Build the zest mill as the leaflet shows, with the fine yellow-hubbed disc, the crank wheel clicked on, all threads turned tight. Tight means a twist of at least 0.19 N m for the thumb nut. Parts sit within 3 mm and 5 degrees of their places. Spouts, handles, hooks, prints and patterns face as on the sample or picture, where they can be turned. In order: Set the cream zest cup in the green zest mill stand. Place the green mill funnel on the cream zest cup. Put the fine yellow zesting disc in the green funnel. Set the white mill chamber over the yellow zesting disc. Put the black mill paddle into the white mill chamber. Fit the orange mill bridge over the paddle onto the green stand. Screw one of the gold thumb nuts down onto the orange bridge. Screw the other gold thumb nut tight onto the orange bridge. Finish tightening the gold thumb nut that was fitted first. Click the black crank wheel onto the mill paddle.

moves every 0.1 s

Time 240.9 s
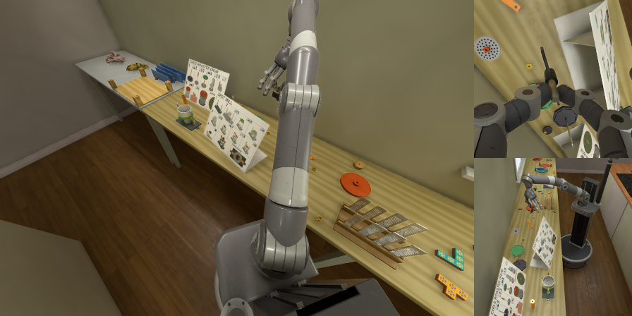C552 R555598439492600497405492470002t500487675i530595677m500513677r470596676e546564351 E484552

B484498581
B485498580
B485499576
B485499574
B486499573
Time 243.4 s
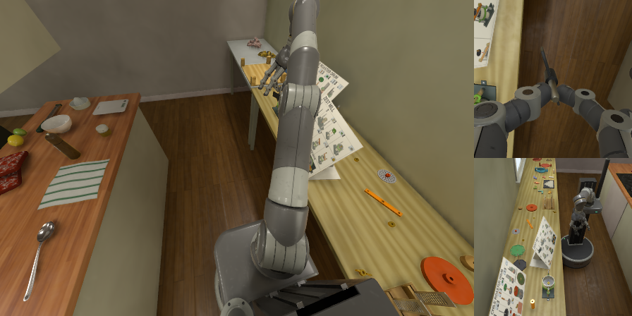C552 R556598439492600498405492470002t500487675i530595677m500513677r470596676e544564348 E484552

B551499488
B556499487
B560500487
B563500487
B566499483
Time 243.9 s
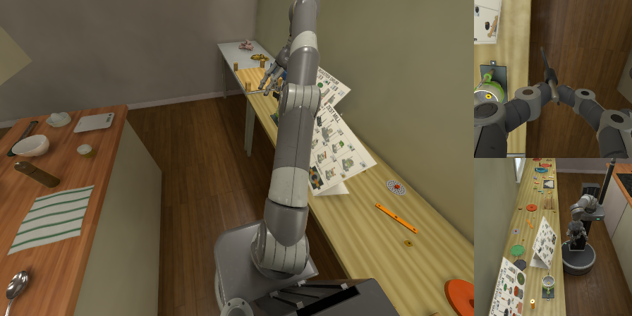C552 R556598439492600498405492470002t500487675i530595677m500513677r470596676e544564347 E484552

B568499481
B569499482
B570499482
B569499481
B569500481
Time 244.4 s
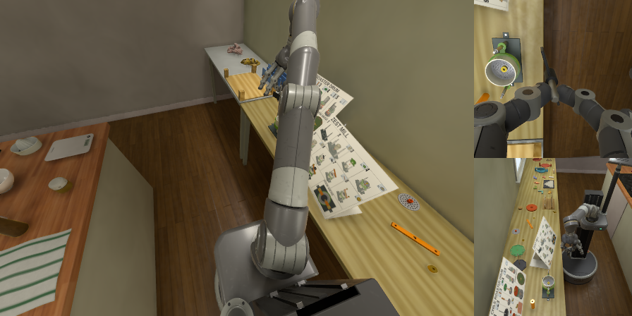C552 R556598439492600497405492470002t500487675i530595677m500513677r470596676e544564347 E484552

B568500482
B565499480
B562499480
B559499483
R500499499 B555500485
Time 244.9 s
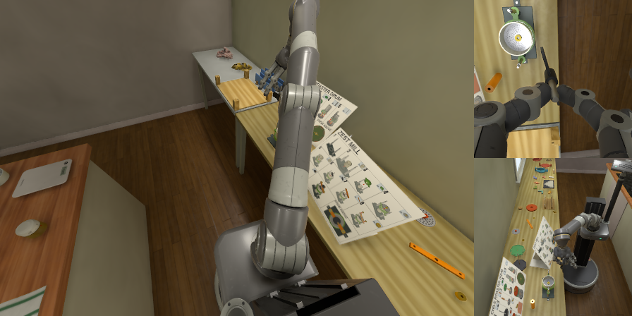C552 R556598439492600497405492470002t500487675i530595677m500513677r470596676e544564347 E484552

B550500486
B545500486
B540500487
B533500489
B526500491
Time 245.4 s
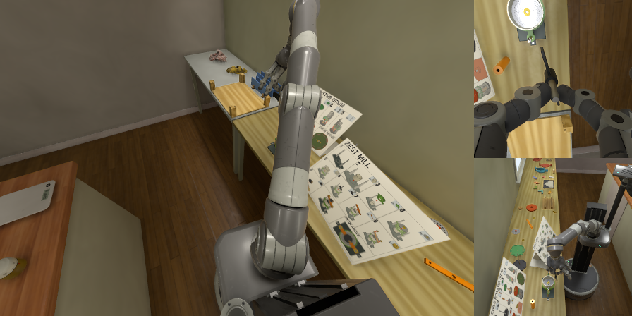C552 R556598439492600497405491470002t500487675i530595677m500513677r470596676e544564348 E484552

B520500493
B513500496
B506500498
Rm500460475r500499500
hold
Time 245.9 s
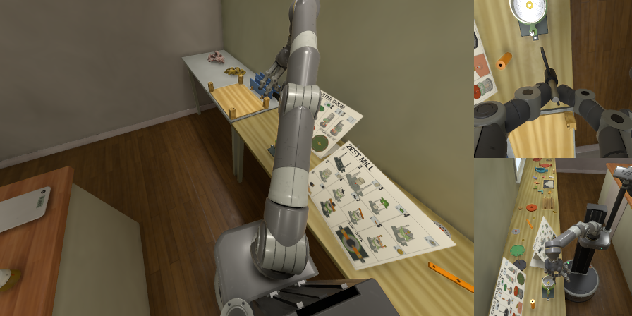C552 R556598439492600497405492470002t500487675i530595677m500513677r470595676e544564351 E484552

hold
hold
hold
hold
R501502498500505500500
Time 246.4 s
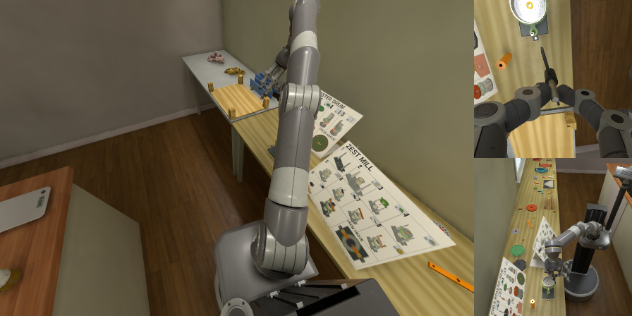C552 R556598439492600498405492471002t500487675i530595677m500513677r470595676e544564350 E484552

R502504497500510500500
R503505495500514500500
R504506494500517500500
R504507494501518500500
R503507494501518500500
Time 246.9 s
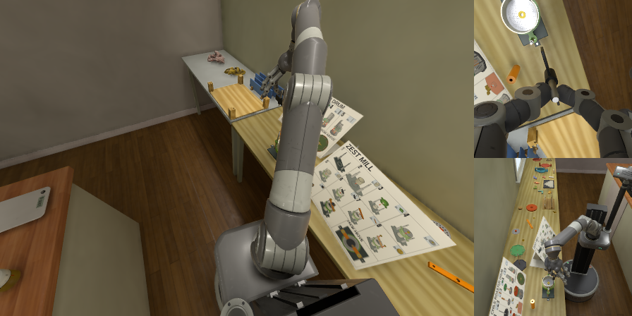C552 R558602436491600500400491501002t500487675i530595677m500513677r470595676e543554343 E484552

R503507493500518500500
R503507494500518500500
R503507494500518500500
R504507494500518500500
R504507494500518500500
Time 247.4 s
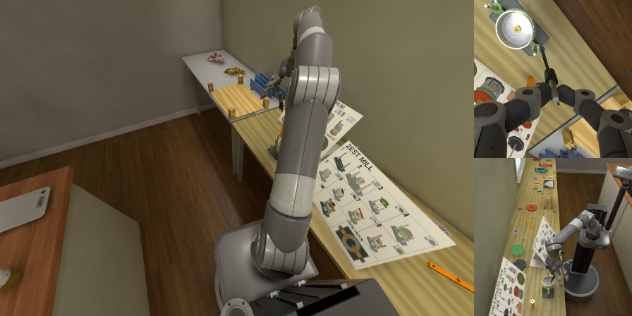C552 R560606433492600503407491536002t500487675i530595677m500513677r470595676e542547336 E484552

R503508494500518500500
R503507494501518500500
R503507494501518500500
R503507494500518500500
R504508494500518500500
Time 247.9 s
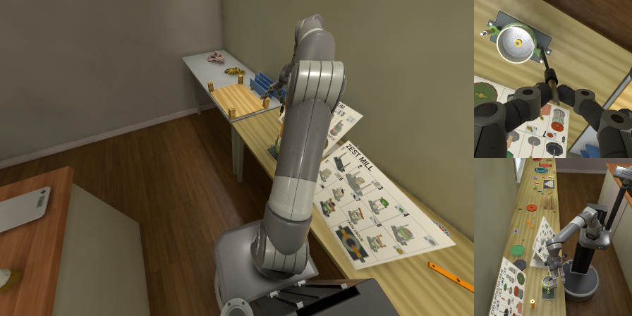C552 R562611430493600506426491566002t500487675i530595677m500513677r470595676e540543331 E484552

R504507494500518500500
R503507494500518500500
R503507494500517500500
R503507494500517500500
R503507494500518500500
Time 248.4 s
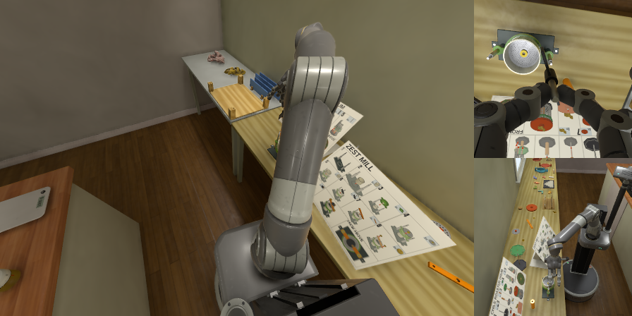C552 R564615427496600508453491588002t500487675i530595677m500513677r470595676e537540327 E484552

R503508494500518500500
R503508494500518500500
R503507494500518500500
R504507494501518499500
R503508495500518499500
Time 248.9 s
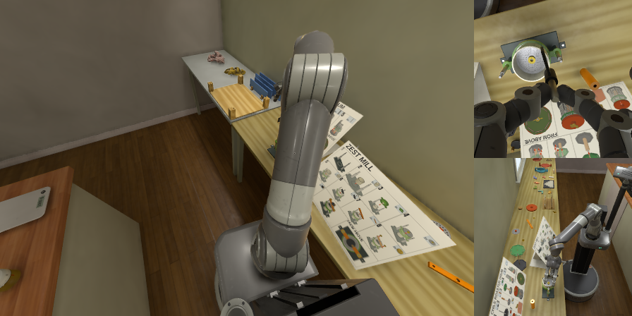C552 R565619423500600509487491599002t500487675i530595677m500513677r470595676e535537324 E484552

R503508494500518500500
R503508495500517500500
R503507495500517500500
R502508494500518500500
R503508495500518500500
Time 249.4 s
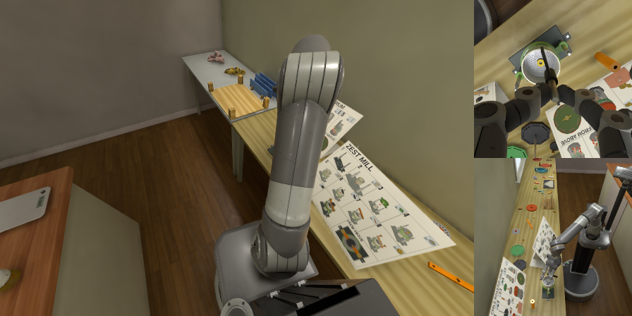C552 R567624420503600509522491597002t500487675i530595677m500513677r470595676e532537323 E484552

R503508495500518500500
R503508495500518499500
R502508495500518499500
R502509495500518500500
R503509496501517500500
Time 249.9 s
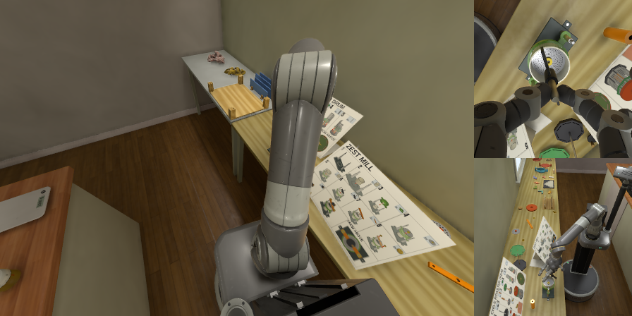C552 R569629418506600508554490584002t500487675i530595677m500513677r470595676e530536323 E484552

R503509496500518500500
R502508496500518500500
R502509496500518500500
R502509496500518500500
R502509496500518499500t500524488m500459474
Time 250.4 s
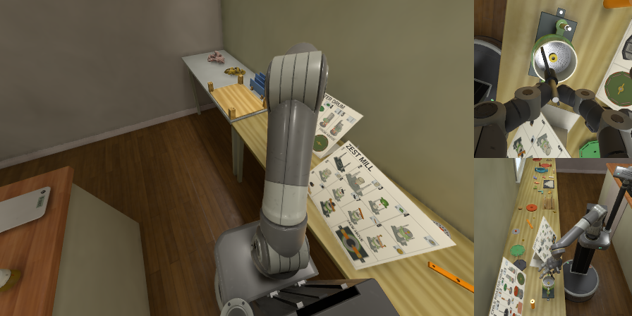C552 R570634415508600505580490559002t500487675i530595677m500513677r470595676e527537325 E484552

R501509497500517499500
R502509497500517500500
R502510497500518500500
R502510498500518500500
R500511499500517500500
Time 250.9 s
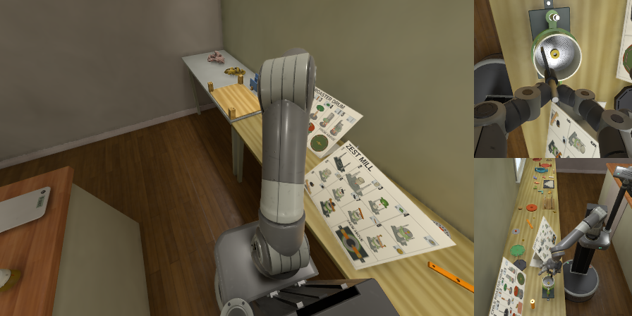C552 R571640414510599502595490528002t500487675i530595677m500512677r470595676e524539328 E484552

R500521499500513499500
R500531500500508499500
R500532500500504500500
R500527500
R500516499
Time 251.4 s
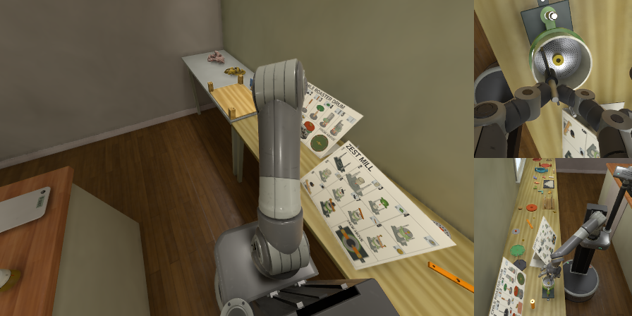C552 R571655414511599500598490517002t500487675i530595677m500512677r470595676e523544334 E484552

hold
hold
R500499500
R501500501
R506502503501501501500
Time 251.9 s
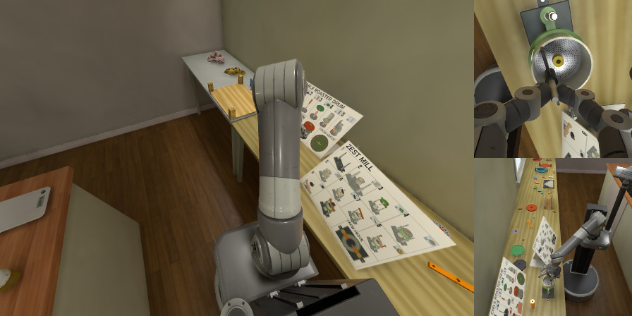C552 R571655414510599501598490517002t500487675i530595677m500512677r470595676e523544334 E484552

R510503504501503501500
R512503505501503501500
R511503505501502501500
R506502502501501500500
R502502500
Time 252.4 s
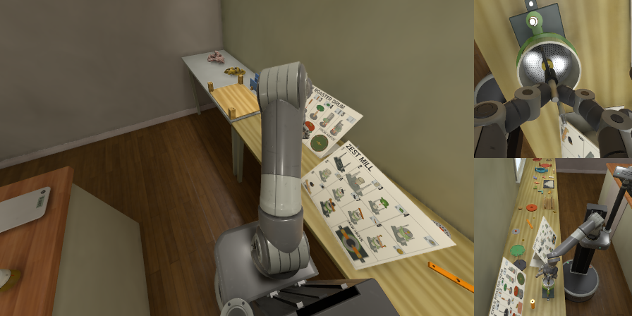C552 R576657416509600502599491513002t500487675i530595677m500512677r470595676e525547337 E484552

R500502500
R500503500
R500510500
R500517500
R500518500
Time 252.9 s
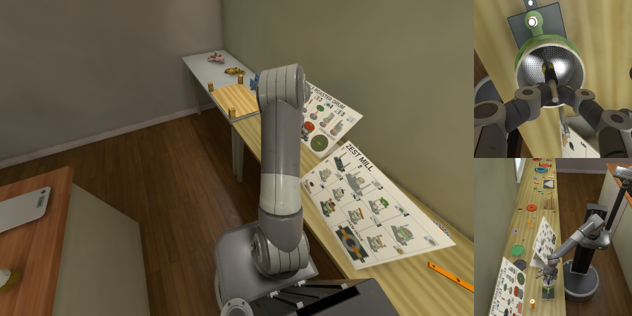C552 R576663416509600502599490513002t500487675i530595677m500512677r470595676e526548338 E484552

R500515500
R500508499
hold
R499500500
hold
hold
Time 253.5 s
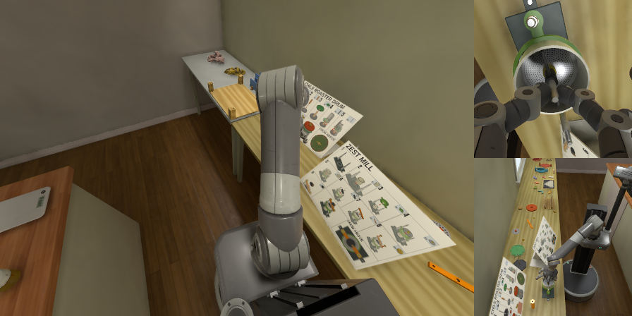C552 R576666416510600502599490513002t500487675i530595677m500512677r470595676e526549340 E484552

hold
Rt500513494m500478489
Rt500500501m500499500
Rt500498500m500501500
Rt500497500m500502500
Rt500497499m500502499
Rt500492500i500509496m500507500r500509496
Rt500491500i500517491m500508500r500519490
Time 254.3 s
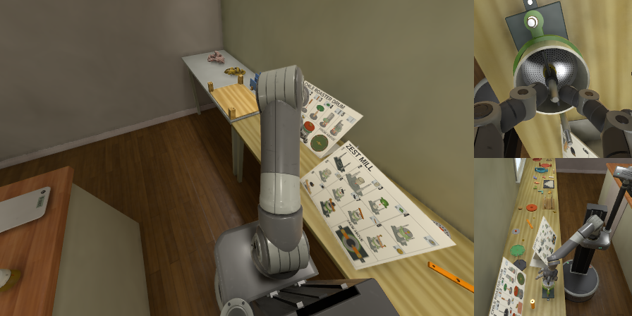C552 R576666416510600502599490513015t500480675i530600675m500519677r470600674e526549340 E484552

Rt500493500i500521487m500505500r500519489
Rt500497500i500518487m500502500r500518487
Ri500512491r500510492
Ri500508493r500508493
Ri500505496r500505496
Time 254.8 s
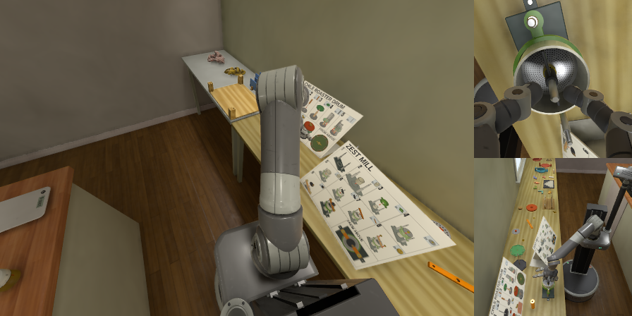C552 R576666416510600502599490513023t500475676i530622660m500522677r470621660e526549340 E484552

hold
hold
R500485500
R500469500
R500456500500500501500
R501449500499500502500
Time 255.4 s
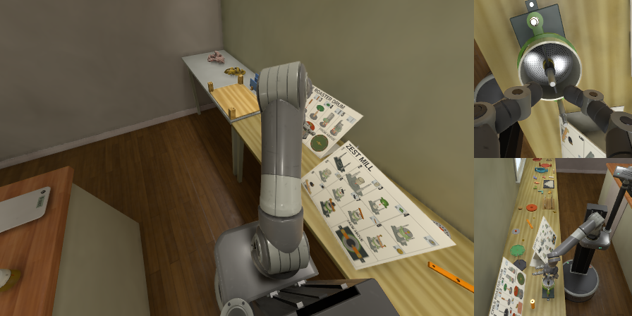C552 R576654416509600502599491513023t500475676i530624657m500522677r470624657e526545335 E484552

R501447500499500503500
R501447500499500504500
R501446500498500504500
R501448500498500504500
R500458500499500504500
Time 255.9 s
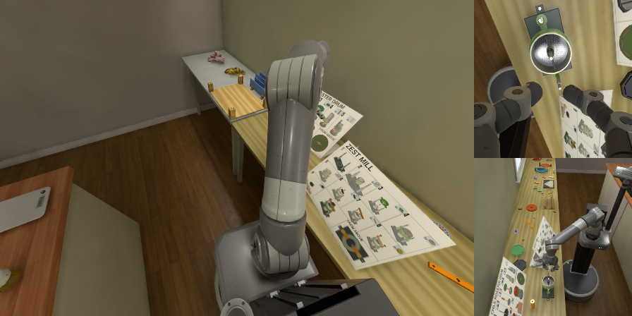C552 R576624416503600501599497513023t500475676i530624657m500522677r470624657e529540329 E484552

R500469500499500503500
R500483500
hold
hold
hold
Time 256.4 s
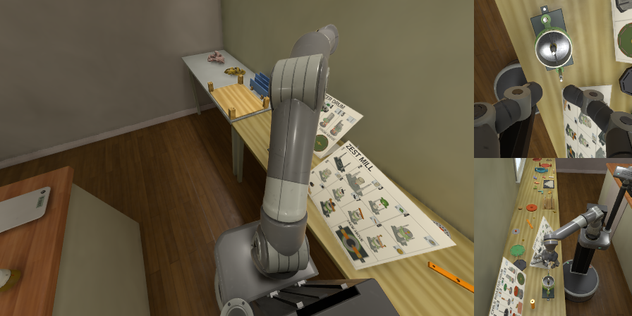C552 R576615416500600500599500513023t500475676i530624657m500522677r470624657e530540328 E484552

Rt500499501m500501501
Rt500490504m500510504
Rt500468507m500532506
Rt500447504m500551503
Rt500444497m500551497
Rt500462494m500538494
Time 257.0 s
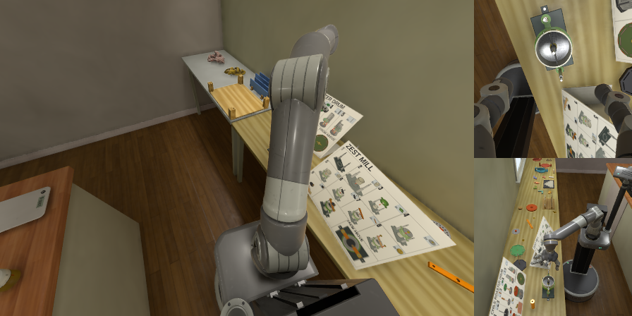C552 R576615416500600500599500513118t500429683i530624657m500571683r470624657e531540329 E484552

Rt500479494
Rt500488496
Rt500493497
Rt500498499
B500500494
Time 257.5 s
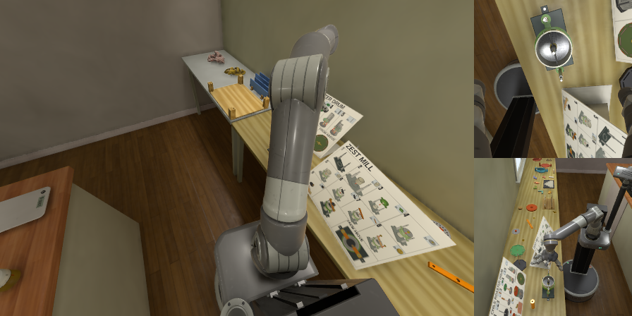C552 R576615416500600500599500513152t500407676i530624657m500590678r470624657e530540329 E484552

B500500486
B500500485
B500500492
B501500493
B502500486
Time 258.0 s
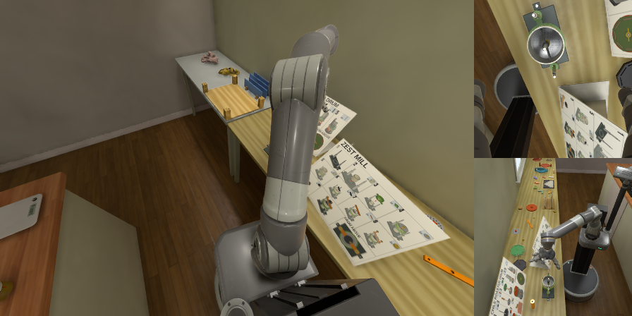C552 R576615416500600500599500513152t500408676i530624657m500590678r470624657e531540329 E484552

B504500477
R503500500 B505500469
B506500461
B507500454
B508500448
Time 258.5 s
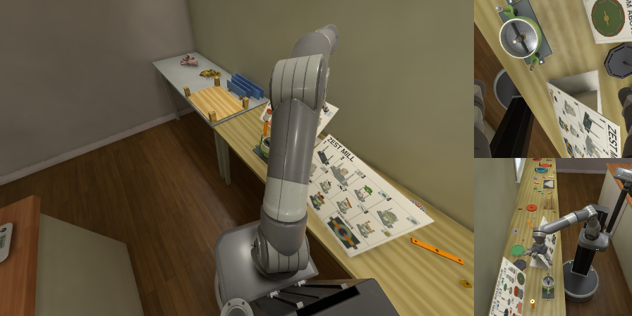C552 R577615416500600500599500513152t500408676i530624657m500590678r470624657e531540329 E484552

R501500500 B509500442
B510499436
B511499431
B511499427
B511499424
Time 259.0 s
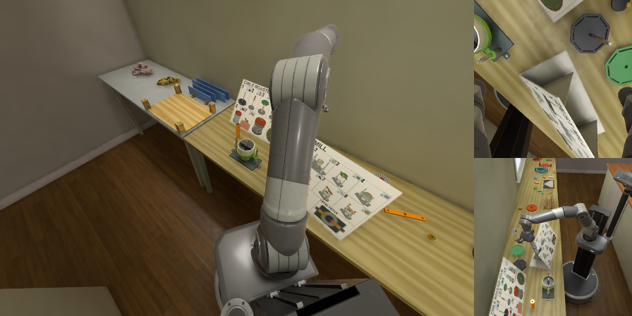C552 R577615416500600500599500513152t500408676i530624657m500590678r470624657e531540329 E484552

B512499422
R501500500 B512499421
B512499421
B513499420
B513499421
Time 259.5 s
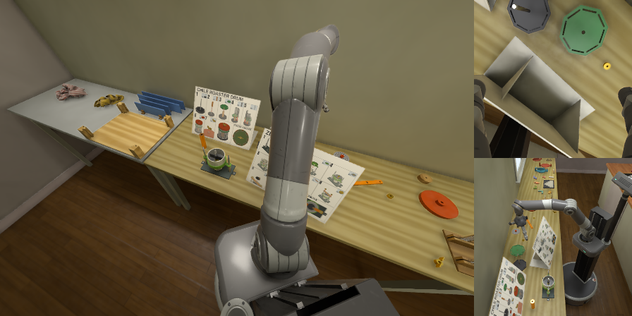C552 R577615416500600500599500513152t500408676i530624657m500590678r470624657e531540329 E484552

B512499424
B511499428
B510499431
B510499435
B509499441
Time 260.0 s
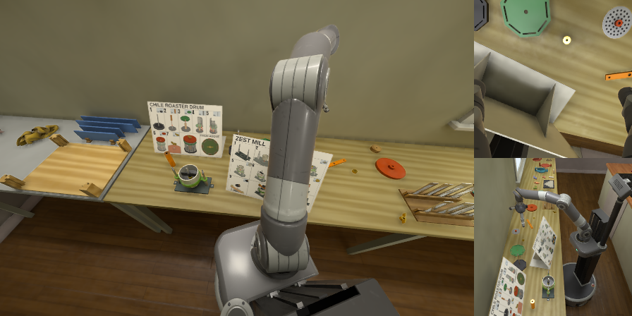C552 R577615416500600500599500513152t500408676i530624657m500590678r470624657e531540329 E484552

R499500500 B508499447
B507499453
R499499499 B506499460
B505499468
R499500500 B504499476
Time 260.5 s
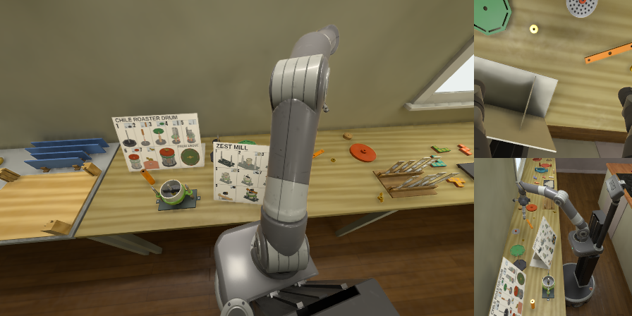C552 R577615416500600500599500513152t500408676i530624657m500590678r470624657e531540328 E484552

B503499483
R498500500 B501499491
hold
hold
hold
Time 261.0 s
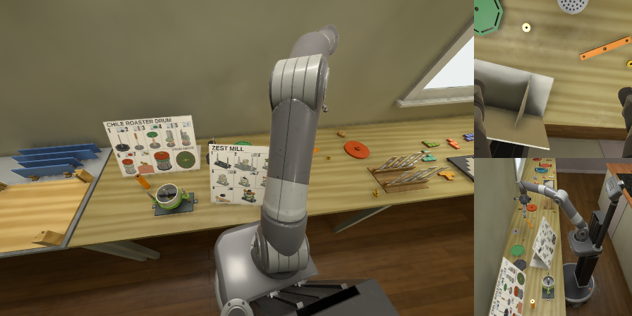C552 R576615416500600500599500513152t500408676i530624657m500590678r470624657e531540329 E484552

hold
R507511501500505500500t500505500m500495500 B500500500
R515522502500510500500t500512500m500488500
R523532503500514500500
R526538503500517500500t500509499m500490499
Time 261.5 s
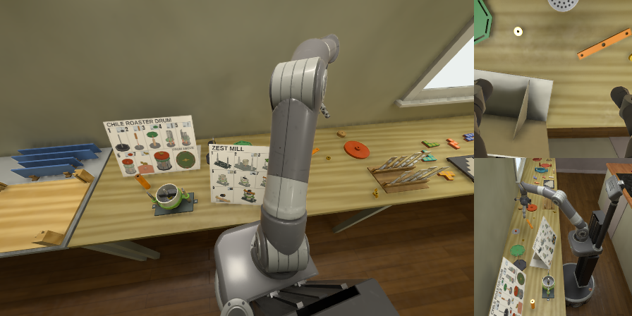C552 R582624417500600500600500500138t500418677i530624657m500579679r470624657e532543332 E484552

R527540503500518500500t500507499m500490499
R527539503501518500500t500507499m500489499
R527539503501518499500t500507500m500489500
R528539503500518499500t500507500m500488500
R527539504501517500500t500507500m500487500
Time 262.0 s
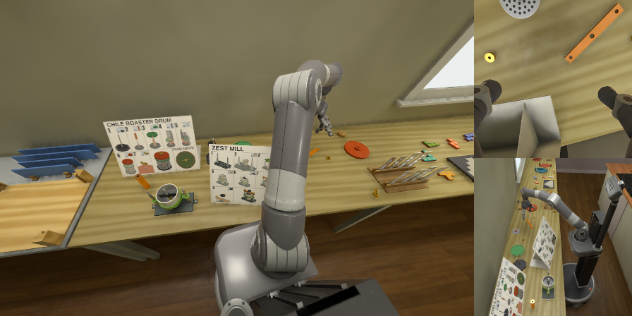C552 R598646418500600499594500465112t500428676i530624657m500563678r470624657e538554344 E484552

R527540503501517500500t500508500m500488500
R527539502501518499500t500509500m500488500
R527539503501518499500t500509500m500488494
R527539504500518499500t500509499m500488489
R527539504500517500500t500510500m500487484
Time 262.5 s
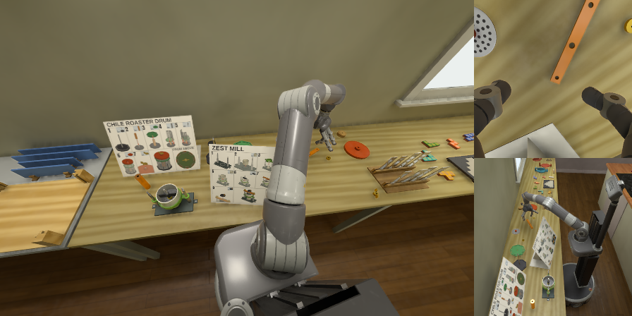C552 R613669420500600499576500435079t500439676i530624657m500542672r470624657e547570354 E484552

R527539503501517500500t500510500m500489488
R526537503501517499500t500510499m500490493
R522531503501514499500t500511493m500497498
R516523502501510499500t500512488m500497500
R508511501501506499500t500512484m500498500
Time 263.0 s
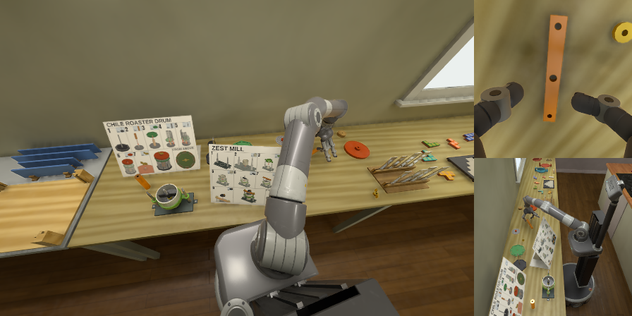C552 R626688421500600499554500416050t500456670i530624657m500530660r470624657e556586359 E484552

Rt500512488
R499499500t500509493
Rt500501503i500499501m500493497r500499501
Rt500494504i500500499m500500499r500500499
Rt500499499m500501500
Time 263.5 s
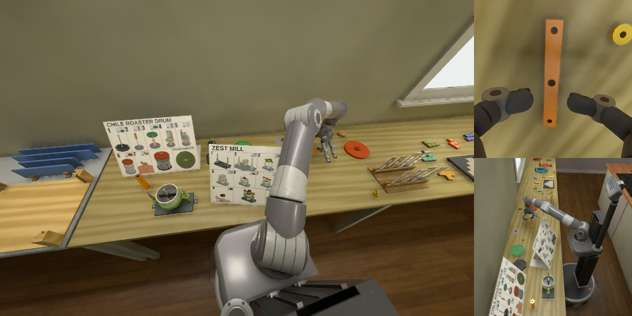C552 R626688421500600500553500415036t500465661i530624658m500525659r470623658e556586359 E484552

Rt500502497i500501499
hold
Rt500503499m500501501
Rt500503500i500504496r500503497
hold
Rr500503497
Rt500501500i500503497r500507494
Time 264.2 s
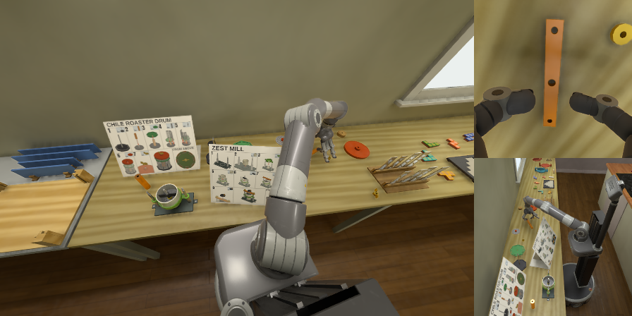C552 R626688421500600500553500415035t500469658i530621660m500528660r470618663e556586359 E484552

Rr500507494
Rr500507493
Ri500503497r500503497
R496504498
R489513493
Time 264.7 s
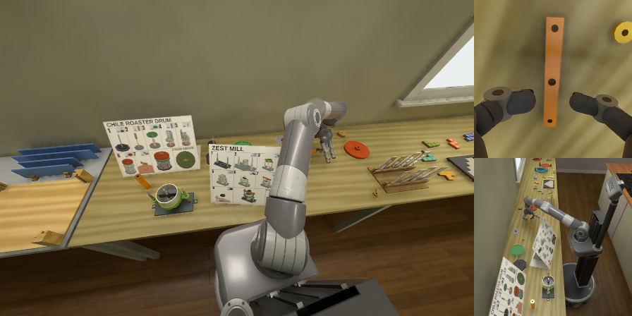C552 R625690420500600500553500415035t500469658i530620661m500528660r470625656e556586359 E484552

R483522489i500503497
R481529488
R485531491i500503497
R494527495i500503497
R499518499i500503497
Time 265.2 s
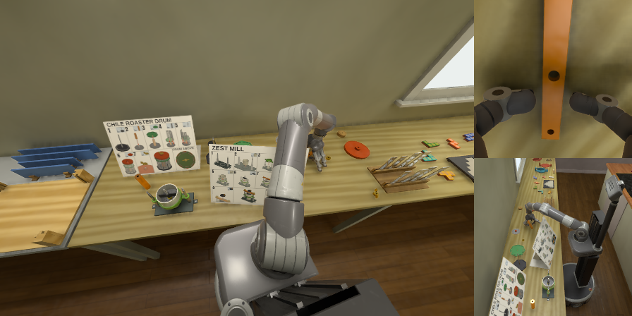C552 R618705416500600500553500415035t500469658i530618663m500528660r470625656e551587361 E484552

R500508500i500503497
Ri500505496
Ri500505495
Ri500506495
Rt500505500i500505495m500495500
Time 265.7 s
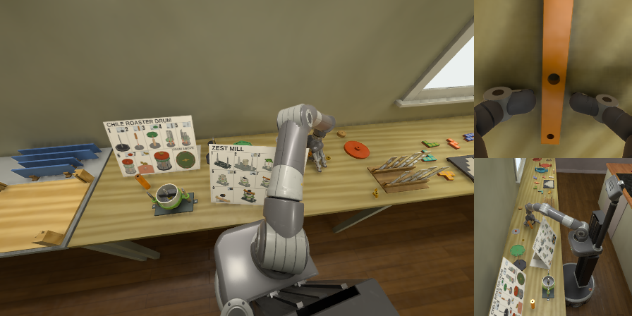C552 R618705416501600500553500415035t500470658i530621660m500528660r470625656e551588361 E484552

hold
Ri500503497m500495500
Rt500503500m500495500
Rm500495500
Rt500503500m500495500
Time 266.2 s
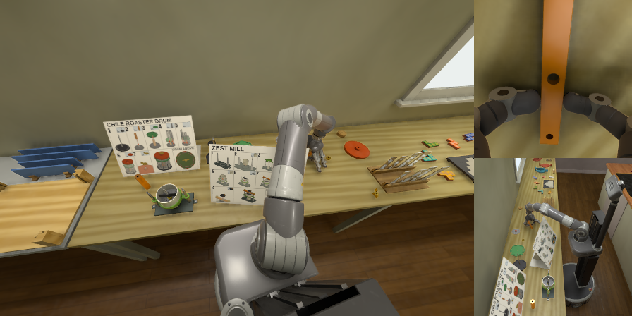C552 R618705416500600500553500415022t500475658i530621660m500520660r470625656e551588361 E484552

Rt500503500m500495500
Rt500501499m500497499r500499501
Rt500507496i500501499m500487493r500494505
Rt500513493i500497502m500478487r500493506
Rt500516491i500493505m500475484r500492506
Rt500517492i500492506m500475485r500492506
